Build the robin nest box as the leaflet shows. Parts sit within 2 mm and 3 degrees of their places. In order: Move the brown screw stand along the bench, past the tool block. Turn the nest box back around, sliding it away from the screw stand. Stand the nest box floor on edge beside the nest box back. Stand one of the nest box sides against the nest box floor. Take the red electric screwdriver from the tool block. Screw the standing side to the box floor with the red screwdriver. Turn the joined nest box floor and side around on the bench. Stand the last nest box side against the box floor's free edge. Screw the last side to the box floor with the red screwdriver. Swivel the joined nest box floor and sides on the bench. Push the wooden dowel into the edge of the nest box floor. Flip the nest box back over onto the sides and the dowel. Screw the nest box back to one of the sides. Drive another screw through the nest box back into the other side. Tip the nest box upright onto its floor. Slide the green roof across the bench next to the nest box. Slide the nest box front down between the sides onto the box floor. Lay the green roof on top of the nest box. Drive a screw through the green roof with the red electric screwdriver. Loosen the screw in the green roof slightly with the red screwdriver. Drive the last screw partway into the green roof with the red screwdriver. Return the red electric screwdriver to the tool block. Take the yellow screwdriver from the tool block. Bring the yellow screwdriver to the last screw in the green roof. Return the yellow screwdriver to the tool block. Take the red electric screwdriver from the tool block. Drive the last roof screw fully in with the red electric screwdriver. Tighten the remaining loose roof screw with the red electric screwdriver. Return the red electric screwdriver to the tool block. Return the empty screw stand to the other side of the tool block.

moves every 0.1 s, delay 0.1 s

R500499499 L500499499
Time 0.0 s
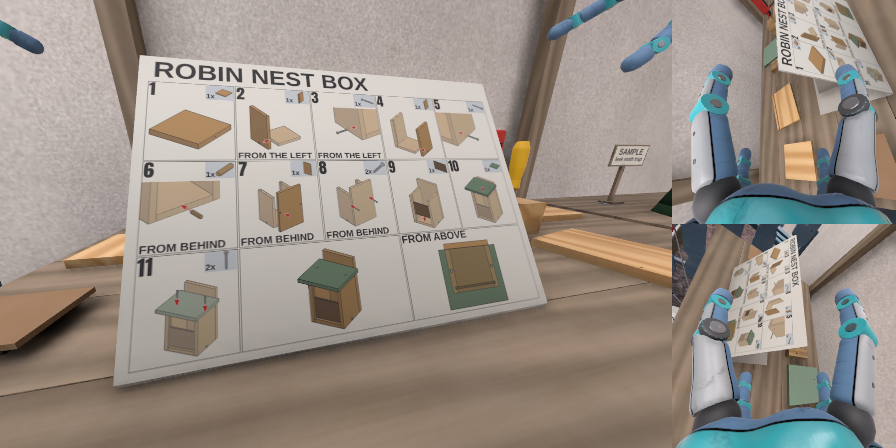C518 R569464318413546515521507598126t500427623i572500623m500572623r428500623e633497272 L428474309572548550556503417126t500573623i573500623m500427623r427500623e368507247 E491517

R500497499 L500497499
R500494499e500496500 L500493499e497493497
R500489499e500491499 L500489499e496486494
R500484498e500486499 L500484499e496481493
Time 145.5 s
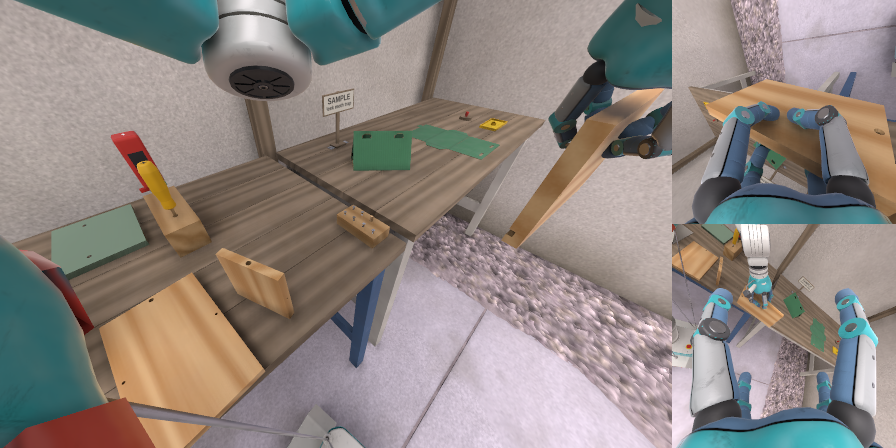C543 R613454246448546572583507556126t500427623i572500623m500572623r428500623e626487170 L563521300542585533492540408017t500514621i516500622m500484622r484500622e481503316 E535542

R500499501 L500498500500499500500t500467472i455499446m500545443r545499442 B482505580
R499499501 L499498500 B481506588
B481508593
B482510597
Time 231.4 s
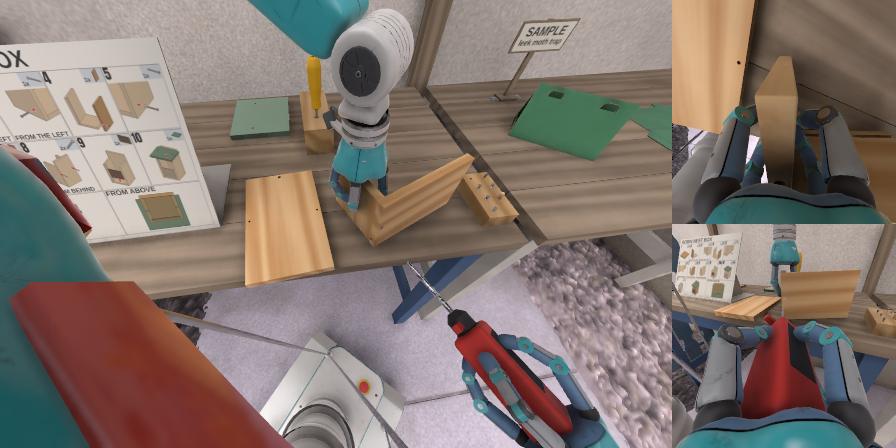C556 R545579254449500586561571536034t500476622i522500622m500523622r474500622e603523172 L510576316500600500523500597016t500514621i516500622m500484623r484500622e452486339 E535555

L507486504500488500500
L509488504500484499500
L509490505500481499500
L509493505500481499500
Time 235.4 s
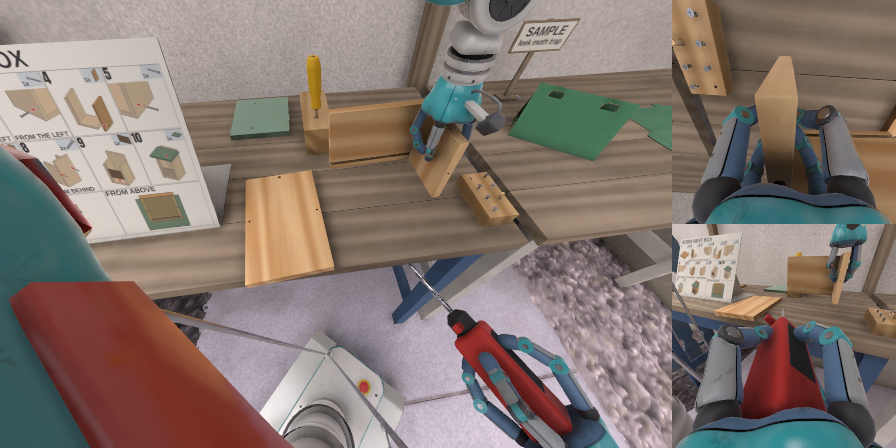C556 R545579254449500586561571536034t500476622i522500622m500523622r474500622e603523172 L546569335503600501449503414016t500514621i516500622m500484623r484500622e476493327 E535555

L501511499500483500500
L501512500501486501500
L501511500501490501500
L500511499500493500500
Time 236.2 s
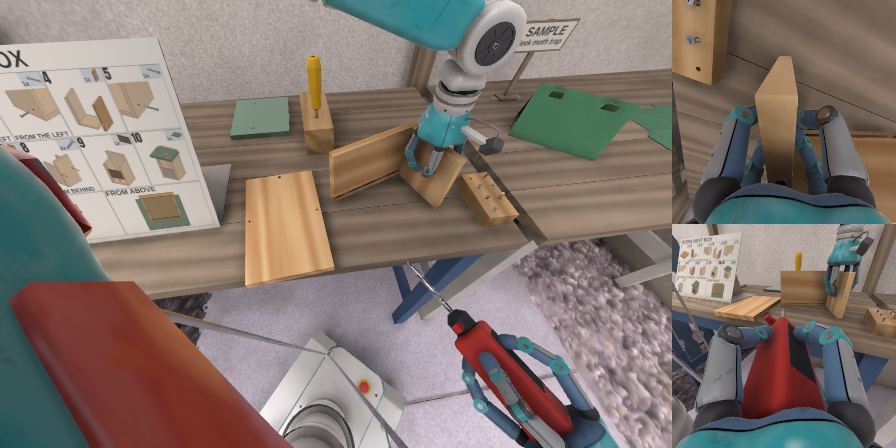C556 R545579254449500586561571536034t500476622i522500622m500523622r474500622e603523172 L547578336503600502472502404016t500514621i516500622m500484623r484500622e479498322 E535555

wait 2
L499497499
L499499499
L499501499
L499503499
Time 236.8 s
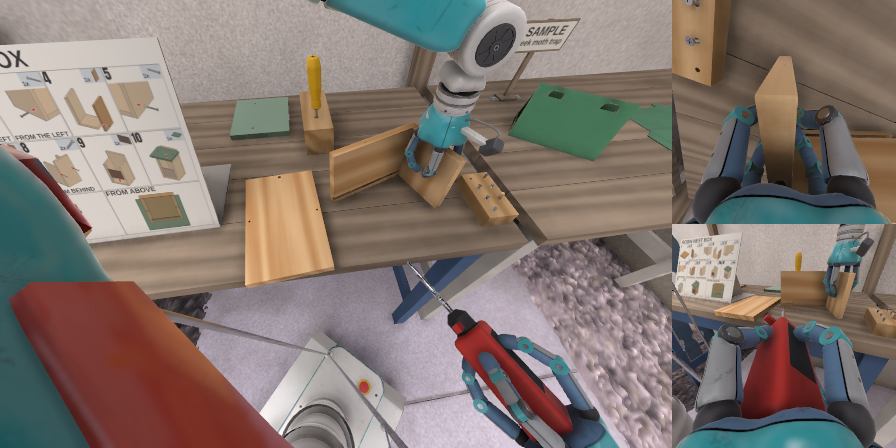C556 R545579254449500586561571536034t500476622i522500622m500523622r474500622e603523172 L547579336502600502472502404016t500514621i516500622m500484623r484500622e479499321 E535555

L499502499
L500502499
L499498499
hold
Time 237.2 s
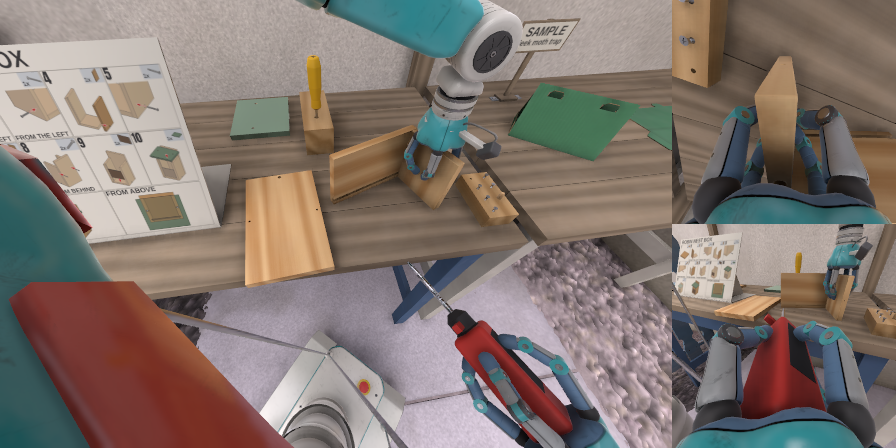C556 R545579255449500586561571536034t500476622i522500622m500523622r474500622e603523173 L547580336502600502472502404016t500514621i516500622m500484623r484500622e480499321 E535555

Lm500545441
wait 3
L500498499500500500500t500472478i460500464m500542459r541500462
Lt500489494i483500491m500518490r518500491
Lt500501500i501500500m500499500r499500500
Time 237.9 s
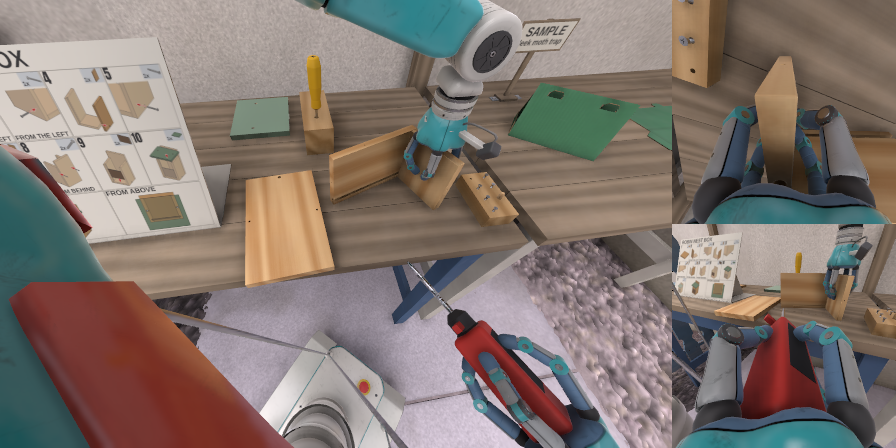C556 R545579254449500586561571536034t500476622i522500622m500523622r474500622e603523172 L547580336503600502472502404017t500514621i516500622m500484623r484500622e479499321 E535555

Lt500502500i502500500m500498500r498500500
Lt500503500i503500500m500497500r496500500
Lt500503500i503500500m500497500r496500500
Lt500514500i513500500m500486499r486500500
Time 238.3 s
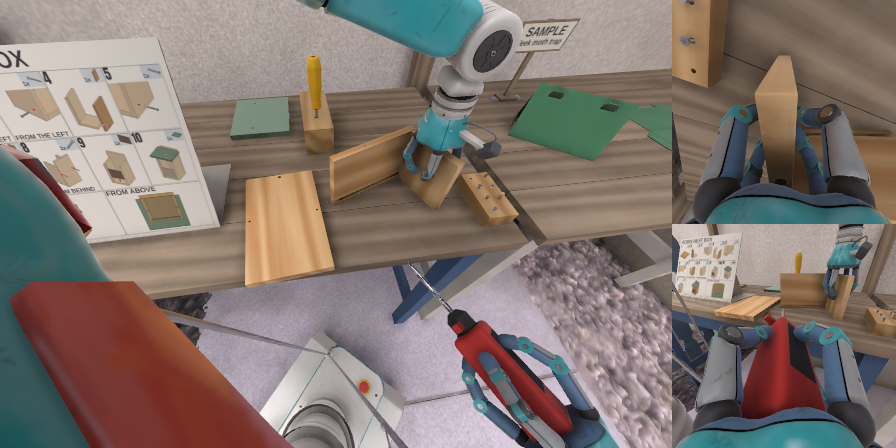C556 R545579254449500586561571536034t500476622i522500622m500523622r474500622e603523173 L547580336502600502472502404023t500518622i519500623m500481623r481500623e479499321 E535555

Lt500520501i517500500m500482499r483500500
Lt500514501i513500500m500486500r487500500
Lt500505500m500493500r494500500
Lt500500501
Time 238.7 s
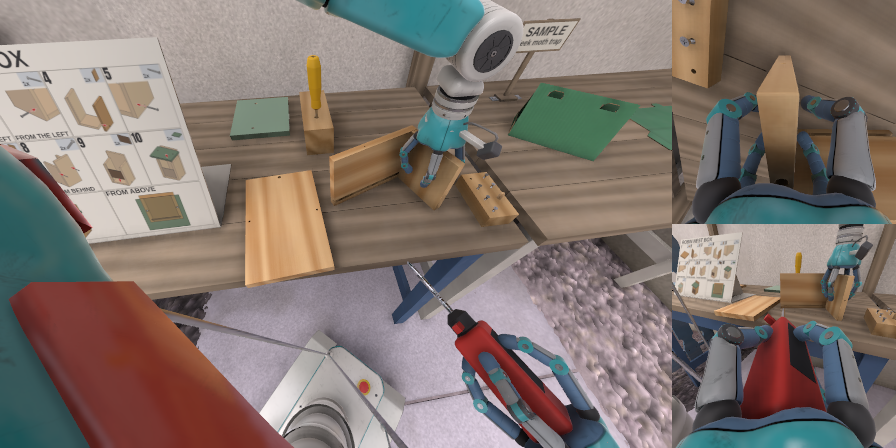C556 R545579254449500586561571536034t500476622i522500622m500523622r474500622e603523173 L547580336502600502472502404055t500535623i533500623m500467623r467500623e479499321 E535555

Lt500499500
hold
hold
L499493499
L499486499
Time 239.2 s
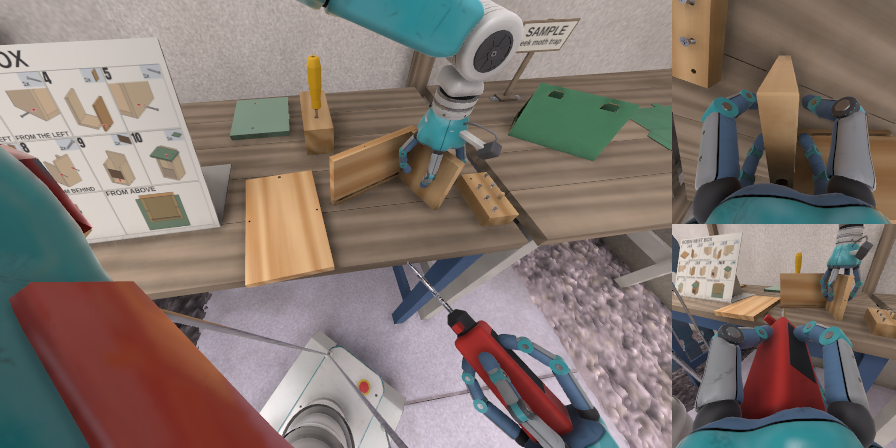C556 R545579254449500586561571536034t500476622i522500622m500523622r474500622e603523173 L547580335502600502472502404056t500534623i535500623m500465623r466500623e479499321 E535555

L500475500
L500467500
L499463500
L499465499
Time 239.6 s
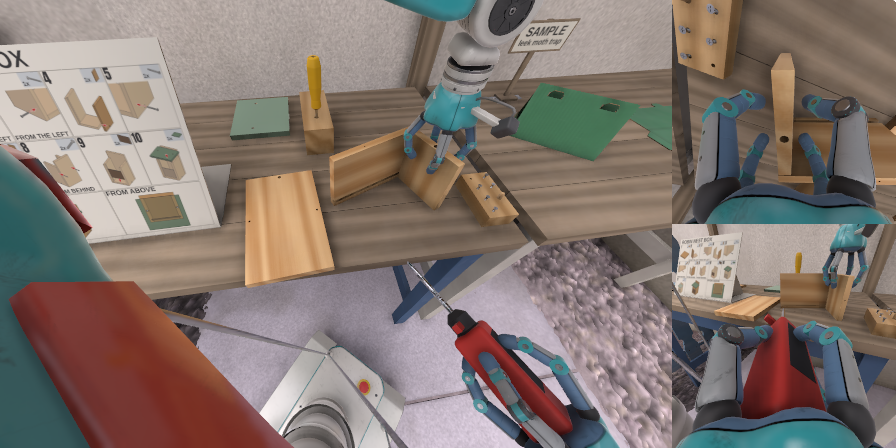C556 R545579254449500586561571536034t500476622i522500622m500523622r474500622e603523173 L547567336502600502472502404056t500534623i535500623m500465623r466500623e476493327 E535555

L500472499
L499482499
L499490499
hold
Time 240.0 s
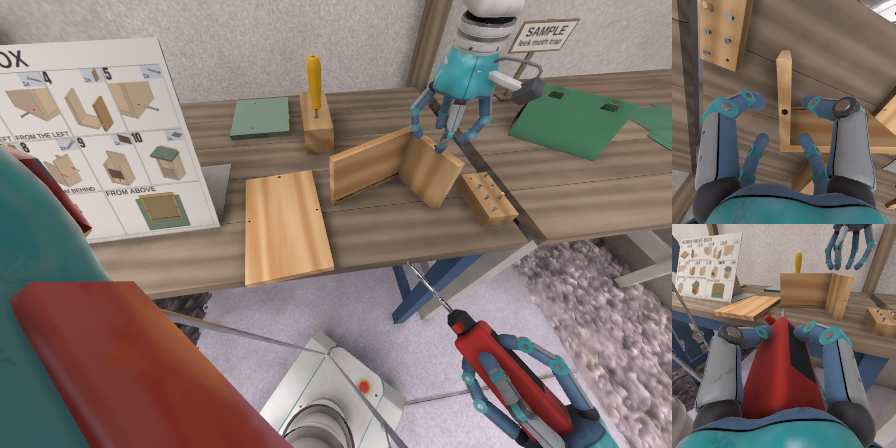C556 R545579254449500586561571536034t500476622i522500622m500523622r474500622e603523173 L547559336502600502472502404056t500534623i535500623m500465623r466500623e475490329 E535555

hold
L500499500
hold
hold
L499492499
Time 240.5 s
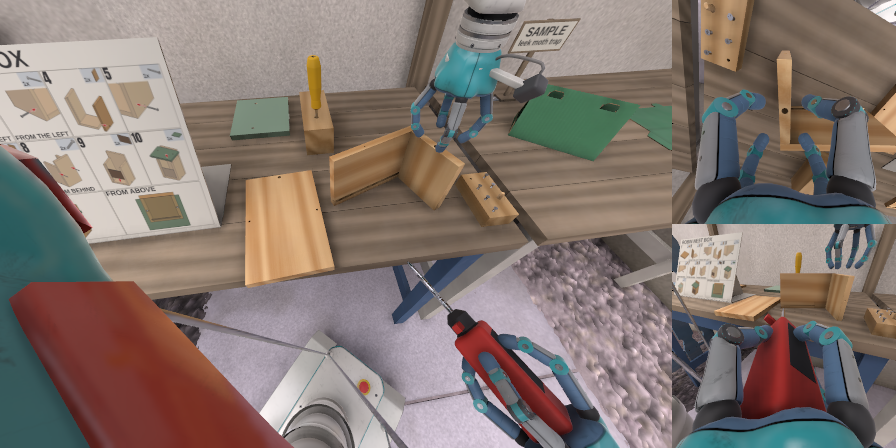C556 R545579254449500586561571536034t500476622i522500622m500523622r474500622e603523173 L547559336502600502472502404056t500534623i535500623m500465623r466500623e475490329 E535555

L499484499
L499478499e498487506
L500475499
L500477500
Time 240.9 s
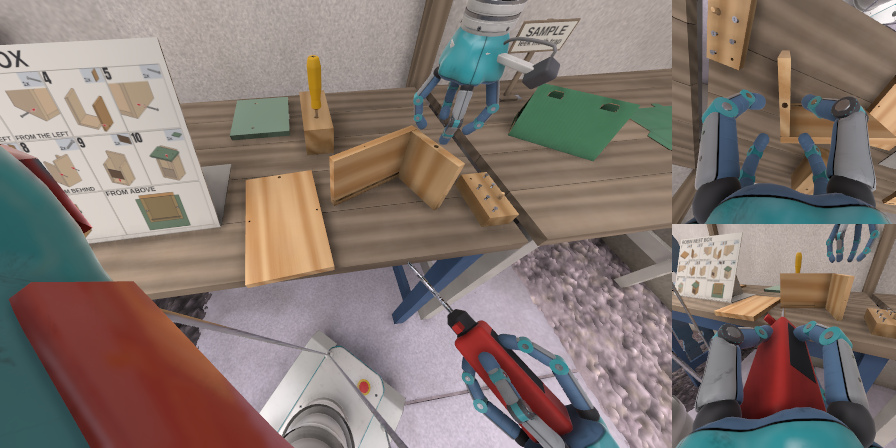C556 R545579254449500586561571536034t500476622i522500622m500523622r474500622e603523172 L547552336502600502472502404056t500534623i535500623m500465623r466500623e474485331 E535555

L499482500
L499489499
hold
hold
